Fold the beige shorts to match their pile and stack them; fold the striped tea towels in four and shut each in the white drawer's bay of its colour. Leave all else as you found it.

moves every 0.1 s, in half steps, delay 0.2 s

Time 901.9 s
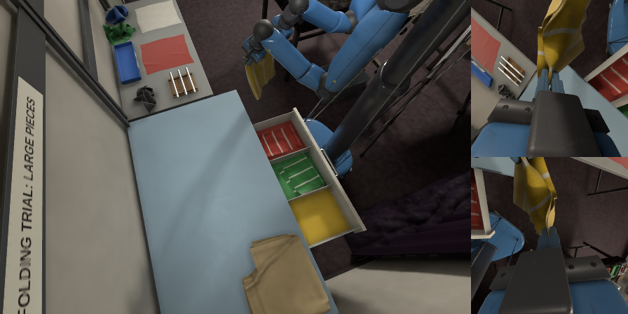C566 R533689479462591518445462574003e625671490 L509693457479591535565539436009e584671399

R505502502 L507502501502500499500
hold
hold
hold
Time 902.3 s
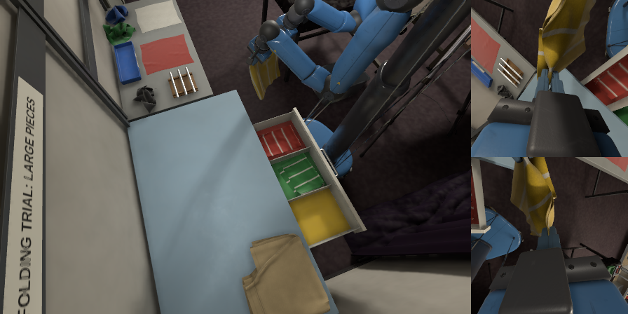C566 R537690481460590519442460571003e629672491 L513694458479591536566541437009e588672398

hold
hold
hold
B500500501
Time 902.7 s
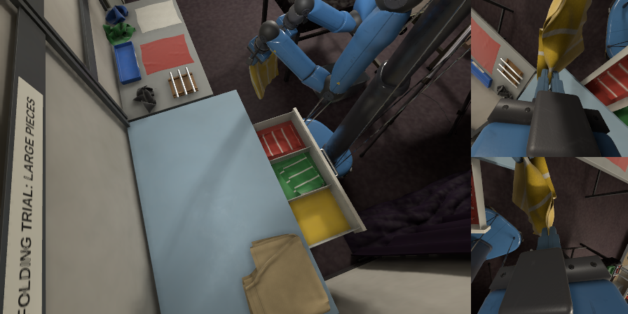C566 R537690481460590519442460571003e629672491 L513694458479591536566540437009e588672398

B497502507
B493505519
B488508533
B483511546
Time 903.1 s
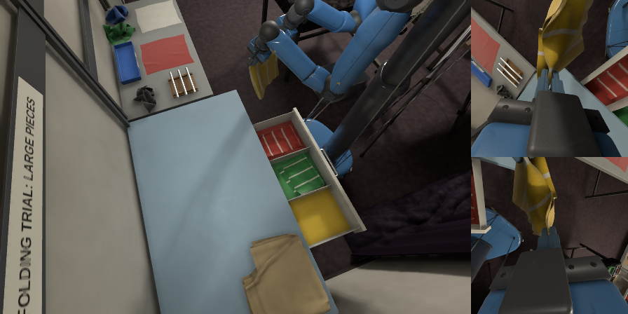C566 R537690480460590518442460571003e629672491 L513694457478591536567540437009e588672397

B478514556
B475515564
B473516569
B472516572
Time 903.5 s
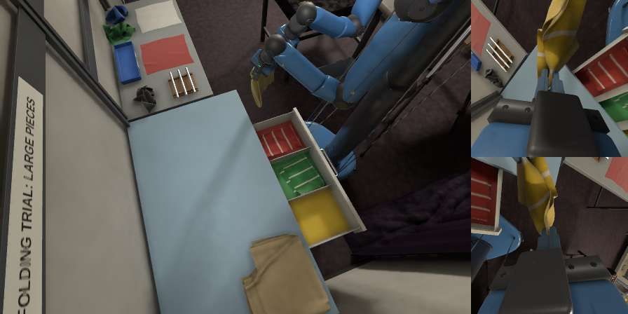C566 R536690460458590513433460562003e627672483 L516694434474591532575540447009e599672384

B473516572
B474515569
B476515563
B479513555
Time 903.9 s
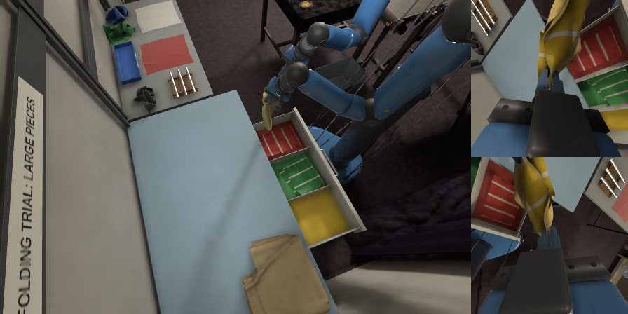C566 R543690427456590504421460546003e626672469 L528694397467591526584541464009e620672367

B484510545
B488508532
B493505518
B498502508
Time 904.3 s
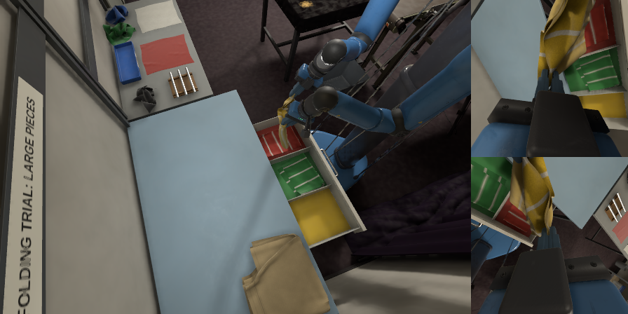C566 R554690401456590496414459530003e627672457 L545694368463591520589541481009e641672356

B501503511
B503508522
B504514535
B504518547
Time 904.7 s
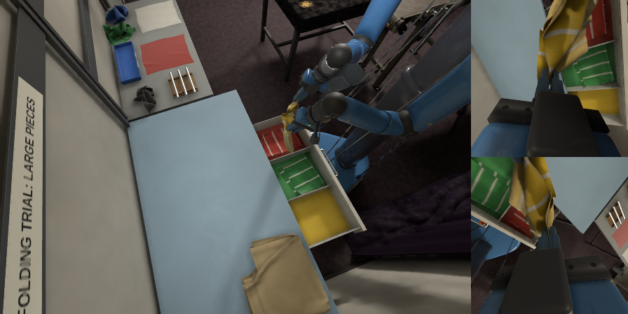C566 R555690397457590494413460528003e627672456 L547694364462591518590541483009e643672355

B504522558
B504524565
B505526570
B505527573
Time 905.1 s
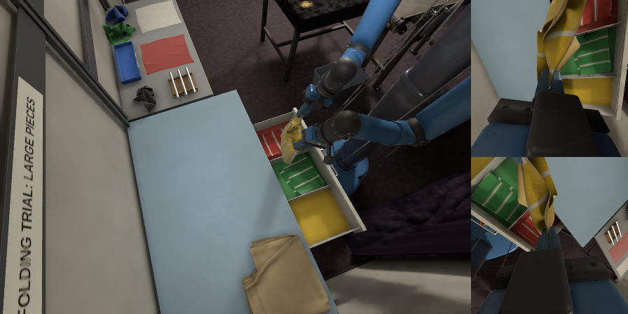C566 R559690370458590487409460513003e619672438 L556694337460591512591540499009e654672342

B505526572
B504525569
B504523564
B504521557
